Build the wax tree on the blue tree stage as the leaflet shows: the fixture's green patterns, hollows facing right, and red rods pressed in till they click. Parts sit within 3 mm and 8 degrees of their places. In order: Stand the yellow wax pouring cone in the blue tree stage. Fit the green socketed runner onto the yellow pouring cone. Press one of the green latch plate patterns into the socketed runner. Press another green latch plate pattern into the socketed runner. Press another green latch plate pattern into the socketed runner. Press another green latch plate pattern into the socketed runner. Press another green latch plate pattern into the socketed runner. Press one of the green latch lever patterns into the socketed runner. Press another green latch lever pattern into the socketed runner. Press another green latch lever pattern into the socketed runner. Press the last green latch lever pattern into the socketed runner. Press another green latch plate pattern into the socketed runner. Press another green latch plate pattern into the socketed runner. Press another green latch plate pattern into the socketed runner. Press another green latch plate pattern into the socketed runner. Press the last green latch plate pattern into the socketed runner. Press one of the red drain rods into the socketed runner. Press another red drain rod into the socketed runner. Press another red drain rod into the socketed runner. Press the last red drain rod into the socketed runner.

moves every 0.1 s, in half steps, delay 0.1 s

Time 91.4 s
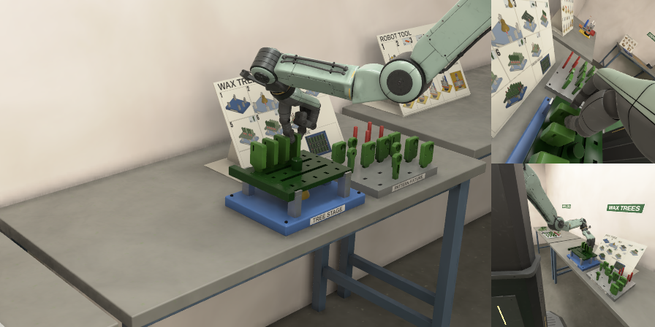C523 R537681735500600509577495563002t518543648i521573650m509554576r486551567e592621667

R502498499t501499500i500501500
R502494499t500497500i499503500
R500486500t500497500
R503466503t500497500i500501500
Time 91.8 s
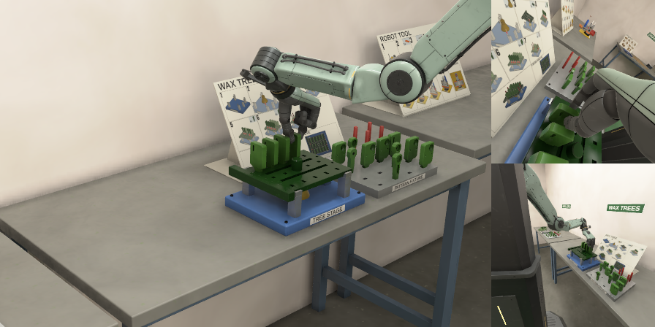C523 R537681735500600508577495563004t519541648i521575650m509554576r486551567e592621667

R510452508500498500500t500496500m500498503r500499503
R532456523500488500500m500499504r500497507
R550468537500476500500i500501500m499499509r500497508
R559488543499468498500m499500506r500499507
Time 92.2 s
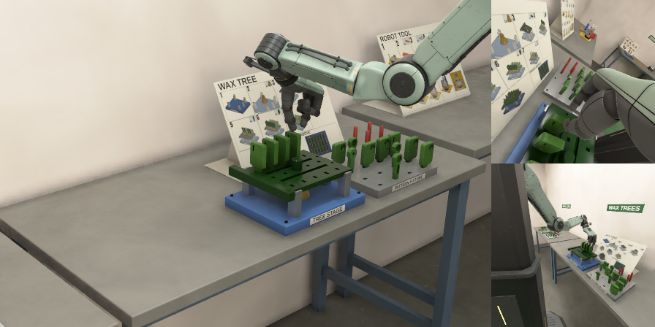C523 R540672738499600508575495566009t519537648i521576650m509553578r486550571e595623667

R563502546499464498500t501499500m500500503r500500505
R563510546499464498500m500500503
R560514545501464497500r500500502
R558518546502464499500
